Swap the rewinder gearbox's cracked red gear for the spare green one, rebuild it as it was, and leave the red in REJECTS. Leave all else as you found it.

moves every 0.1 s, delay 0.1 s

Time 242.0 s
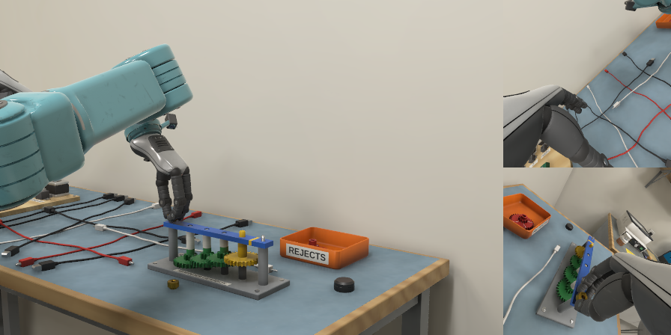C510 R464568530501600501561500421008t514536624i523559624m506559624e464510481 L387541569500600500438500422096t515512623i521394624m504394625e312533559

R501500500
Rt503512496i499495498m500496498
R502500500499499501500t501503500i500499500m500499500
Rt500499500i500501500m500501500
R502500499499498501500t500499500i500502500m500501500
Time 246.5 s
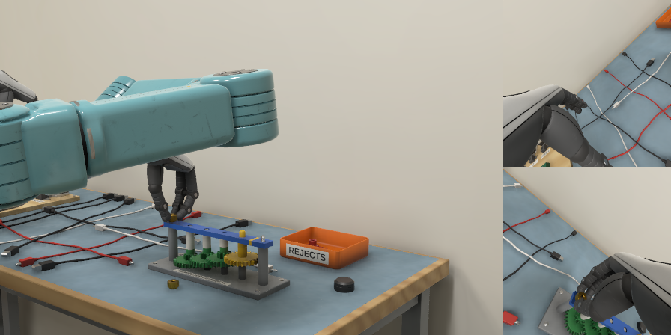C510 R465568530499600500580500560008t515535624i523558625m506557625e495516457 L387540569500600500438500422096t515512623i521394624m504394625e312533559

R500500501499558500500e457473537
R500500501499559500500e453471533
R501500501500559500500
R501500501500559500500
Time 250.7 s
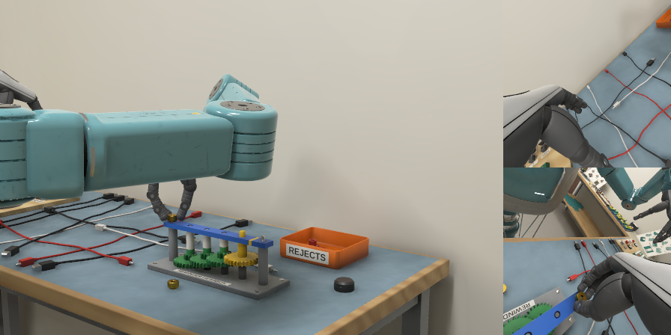C510 R465568530499600500402499519012t515533625i524561625m506559626e494527459 L387541569500600500438500422096t515512623i521394624m504394625e312533559

Rt502518493i499492497m500493496
Rt502514495i499494498m500494497
Rt502515495i499494498m499493497
hold
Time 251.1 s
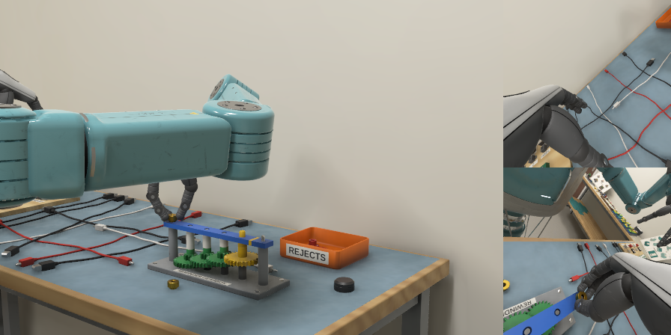C510 R465568530500600500401500517009t515536623i523560625m506559625e493527460 L387541569500600500438500422096t515512623i521394624m504394625e312533559

R500500500500508500500t502517494i499493498m500492497
R500500500500529500500e518496475
R500499500500545500500
R499499499501551500500t502518493i498492497m499492496
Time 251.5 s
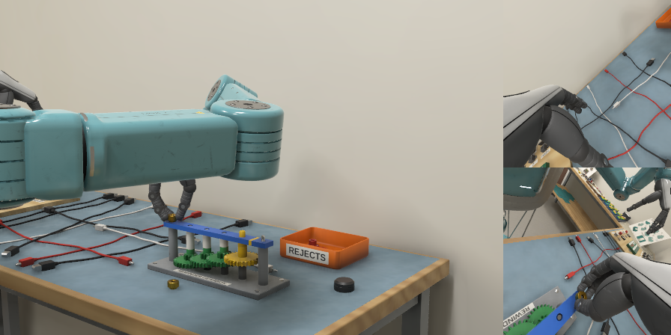C510 R465568530500600499409501542008t515536624i524560625m507558625e496526455 L387541569500600500438500422096t515512623i521394624m504394625e312533559

R499499499501550501500t502520492i498490497m499490495
R499499500501547501500t502523491i498489496m499489495
R499499500500544501500e503478489
R498499500500544501500
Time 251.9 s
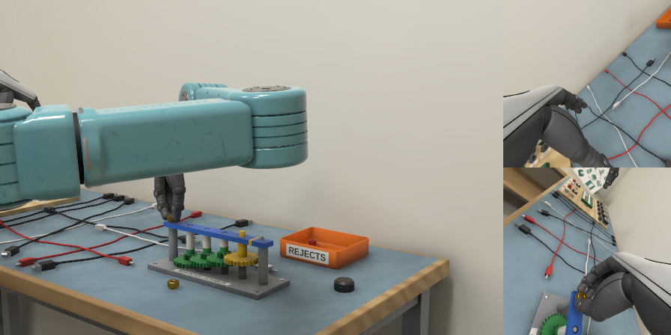C510 R465568529501600500458501591007t515536624i524560625m506558625e503520443 L387540569500600500438500422096t515512623i521394624m504394625e312534559

R498499500500546501500
R499499501500549501500
R499499501500552501500
R499499501501552500500
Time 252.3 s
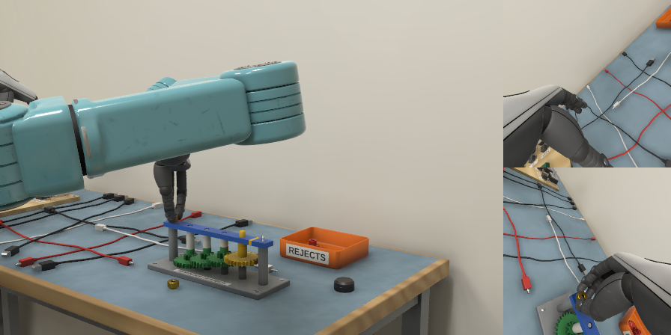C510 R465568529500600499523501597007t513536624i524559624m506559625e502514444 L387541569500600500438500422096t515512623i521394624m504394625e312533559

R500499502501547500500
R500499502500542500500
R500499501499539500500
R501500501499539500500t506523490e477498528
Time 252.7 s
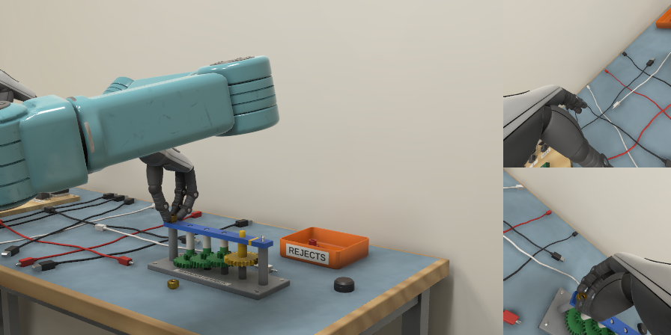C510 R464568530500600501577500564007t513536624i524558624m506559625e494513457 L387540569500600500438500422096t515512623i521394624m504394625e312533559

R501500501499539500500
R501500501499539500500e474494525
R501500500499539500500e471483522
R501500500499539500500e470480519
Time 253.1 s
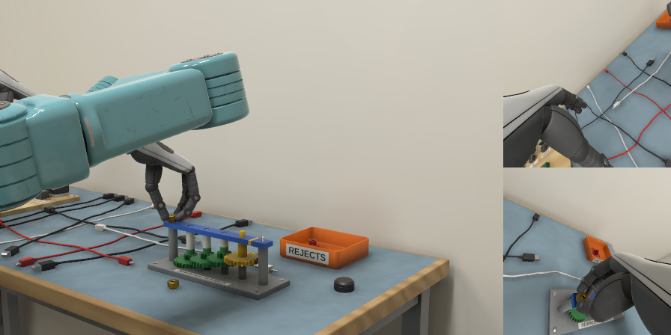C510 R464568530500600500599500515008t511536623i524558624m506559625e485512468 L387541569500600500438500422096t515512623i521394624m504394625e312533559

R501500500500539500500t510524490i498492497m499488494e471487518
R501499502500540500500
R501499502500540500500t512523491i498491497m500492496e480517517
R501499501500535501500e483514514
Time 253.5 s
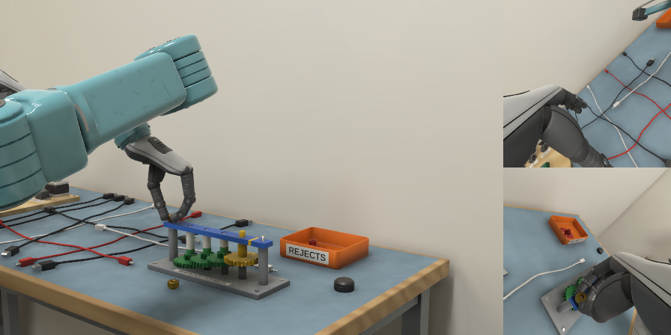C510 R464568530501600501592500460005t508537623i524558624m505557624e473507475 L387541569500600500438500422096t515512623i521394624m504394625e312533559

R502500501499526501500t515523491m500490495
R500501500500493500500
hold
hold
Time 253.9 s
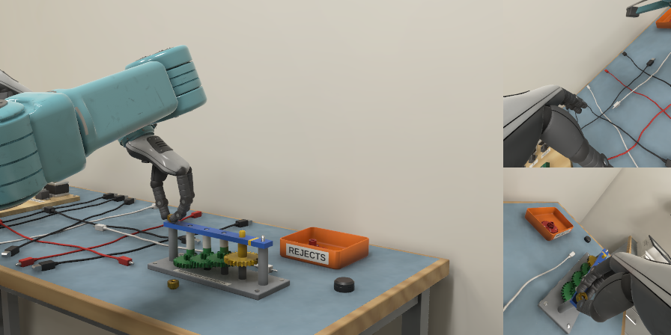C510 R464568530501600501586500448007t512536623i524558625m506559625e470510479 L387540569500600500438500422096t515512623i521394624m504394625e312533559

R501501500499500500500
hold
R500500500500500500500
hold
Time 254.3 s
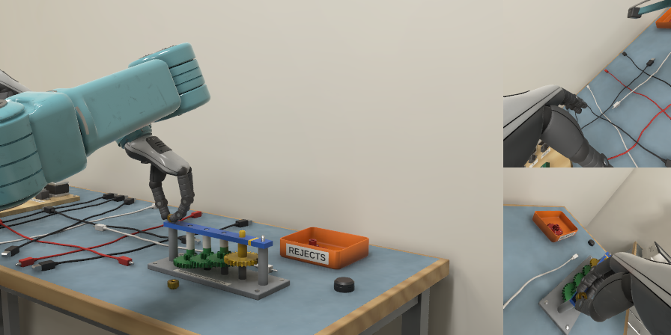C510 R464568530502600502587499450007t514536624i524558625m506559625e471509478 L387541569500600500438500422096t515512623i521394624m504394625e312533559

Rt510523490i497490496
hold
Rt508518493i498492497m500491496
R501501500t502506498i500497499m500497499
R501501500499500501500t499500500i501500500m500501500e502506500
R501500500t499499500i500502500m500501500e503508500
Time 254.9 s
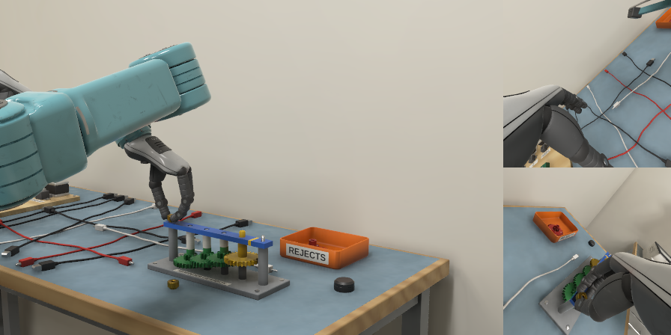C510 R464568530502600502587499451008t515535624i524558625m506559625e471509478 L387540569500600500438500422096t515512623i521394624m504394625e312533559

Rt500499500i500503500m500502500e502507500
R500500500499499501500t501499500i500503500m500502500
R500499499t501494500i500506500m500506500
R500493499t502491500i500507501m500507500
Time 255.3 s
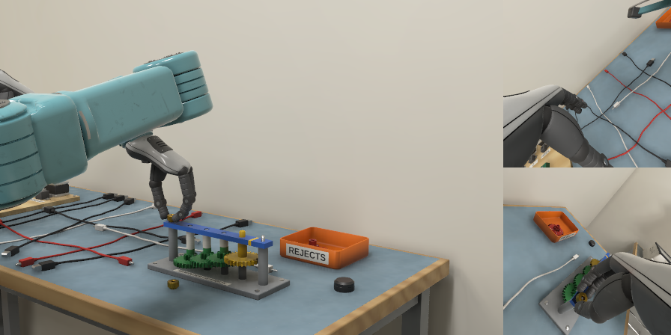C510 R464568530501600501587500451013t513533624i525561625m506562625e472511478 L387540569500600500438500422096t515512623i521394624m504394625e312533559

R500486500499497500500i499505501e499488498
R499485500500485500500t501497500e502475493
R499487499500474500500i499501500e506466486
R501488496499468500500e514469480
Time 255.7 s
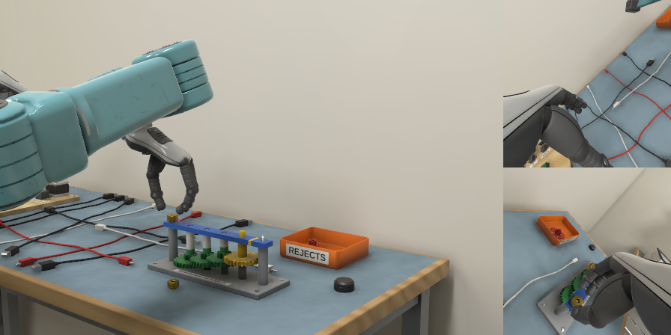C510 R464563530501600501591500460028t515525624i524567626m506568625e472506476 L387541569500600500438500422096t515512623i521394624m504394625e312533559

R501490492499467500500e520480477
R502497487500467500500e526487473
R502503484500467501500
R503508480499467500500
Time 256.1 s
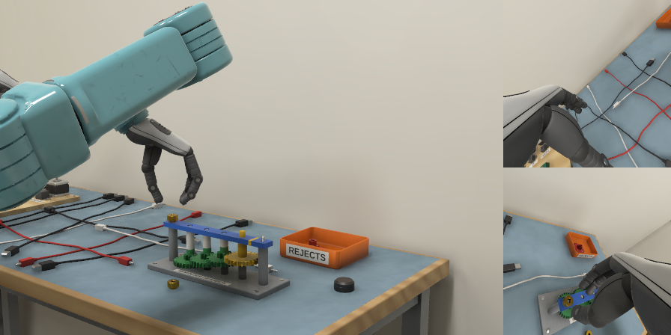C510 R465560527501600501600499505028t515525624i523568625m506569625e480497467 L387541569500600500438500422096t515512623i521394624m504394625e312533559

R503510479499467500500 L500500500
R503511479500467500500
R503511478500468501500
R503511478500468501500
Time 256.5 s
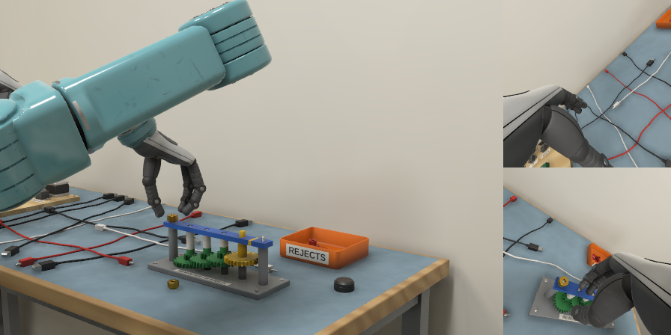C510 R466564519500600501586499551028t515525624i523568625m506569625e492497453 L387541569500600500438500422096t515512623i521394624m504394625e312533559

R503511478500467500500
R503511479500467500500
R503511479499467500500
R503511481499467500500
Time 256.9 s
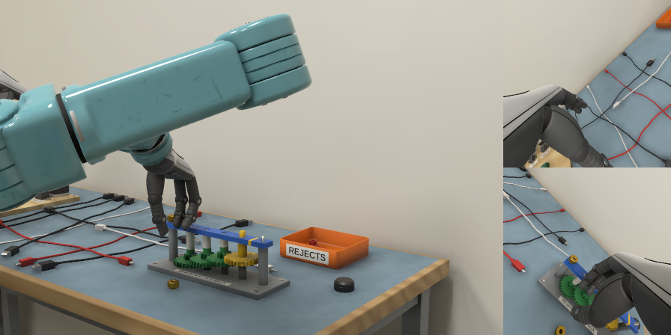C510 R467568510500600501553500585028t515525624i523568625m506569625e503503435 L387541569500600500438500422096t515512623i521394624m504394625e312533559

R502512484500467500500e509510463
R502513488500468500500
R502514492500468500500
R501514495499467500500
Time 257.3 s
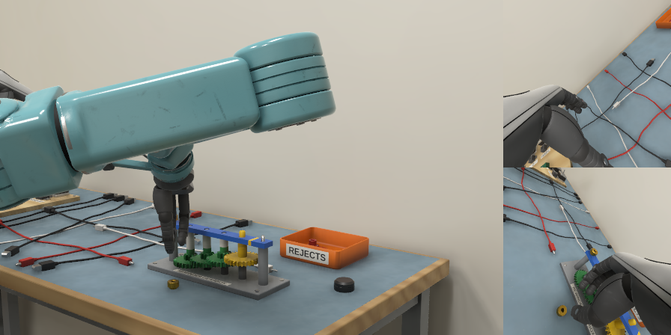C510 R468573503500600500508500600028t515525624i523568625m506569625e507507420 L387540569500600500438500422096t515512623i521394624m504394625e312533559

R501512497500467500500
R501510499501471500500
R501510500501478499500
R500506501500487499500
